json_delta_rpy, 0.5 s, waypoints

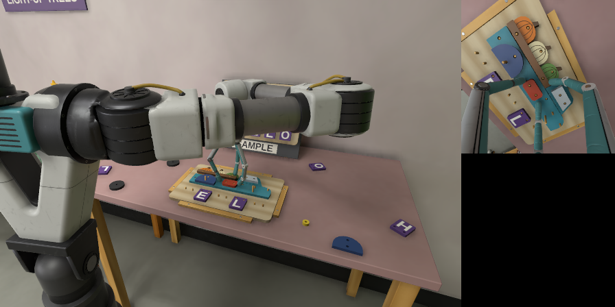R 431 -304 40, 0 0 -100, 30 -95 0, 62, tips 0 -39 199, 29 17 198, -34 20 200. Base. Camera -341 -427 546, 87 14 -47, 15 -99 -1

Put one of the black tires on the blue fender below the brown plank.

{"arm": {"position": {"x": 0.3, "y": 0.6, "z": 12.3}, "rotation": {"roll": 0.2, "pitch": 0.5, "yaw": 0.0}, "grip": 0.39, "thumb": {"thumb_x": 0.0, "thumb_y": -1.7, "thumb_z": 0.0}, "index": {"index_x": 5.5, "index_y": 3.0, "index_z": 0.7}, "middle": {"middle_x": -1.6, "middle_y": 1.1, "middle_z": 0.0}}}
